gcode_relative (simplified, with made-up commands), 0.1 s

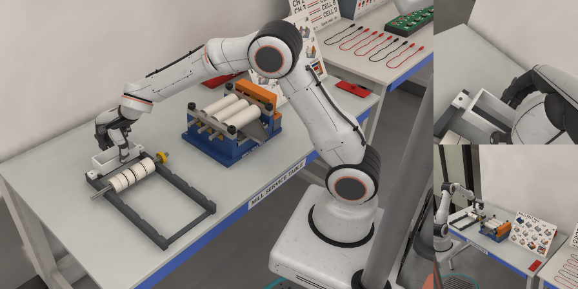R 766 75 878, 1 0 -100, 97 -26 1, 50, tips 21 31 176, 33 102 178, 9 102 177, -14 57 90, -30 56 81. Base. Camera -41 831 1762, 39 -67 -63, -87 -50 0

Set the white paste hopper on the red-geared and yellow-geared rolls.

G91 G1 X-4.0 Y-6.2 Z13.4 A0.0 B0.0 C0.0 S35.1
M100 (ring) 0.1 -0.4 -0.9
